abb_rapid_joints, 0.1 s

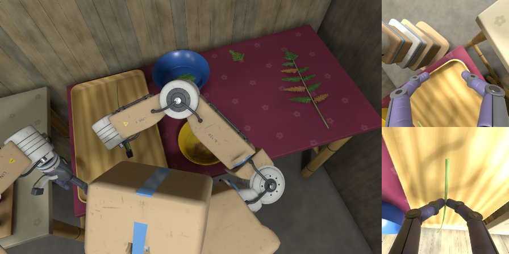R joints 127 -9 -114 86 -70 9 104, 480 -48 98, 41 -8 -91, 18 98 0, 0, tips 0 -8 145, 0 7 146. L joints 137 10 -124 91 -70 53 24, 369 170 141, -24 2 -97, 74 65 -17, 62, tips 0 39 146, 0 -39 147. Torso joints 331. Base. Camera -46 -56 949, 43 -22 -88, -54 -84 -6
T_ROB_R: MoveAbsJ [127.1,-8.9,-113.9,86.0,-69.8,9.3,103.7], vmax, fine, tool0;
T_ROB_R: g_MoveTo 0.0;
T_ROB_R: Set_thumb [0.0,-8.1,145.5];
T_ROB_R: Set_index [0.0,7.5,146.2];
T_ROB_L: MoveAbsJ [136.7,9.6,-123.7,91.4,-70.4,53.2,24.3], vmax, fine, tool0;
T_ROB_L: g_MoveTo 61.7;
T_ROB_L: Set_thumb [0.0,39.5,146.1];
T_ROB_L: Set_index [0.0,-38.8,146.7];
Set_torso [330.5];
Set_base [0.0,0.0,0.0];

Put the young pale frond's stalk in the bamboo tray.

T_ROB_R: MoveAbsJ [122.8,-9.0,-115.8,86.7,-68.4,4.8,105.1], vmax, fine, tool0;
T_ROB_R: Set_thumb [0.0,3.0,140.4];
T_ROB_R: Set_index [0.0,-11.3,136.3];
T_ROB_L: g_MoveTo 62.4;
T_ROB_L: Set_index [0.0,-39.1,146.6];
Set_base [0.1,-0.2,0.0];
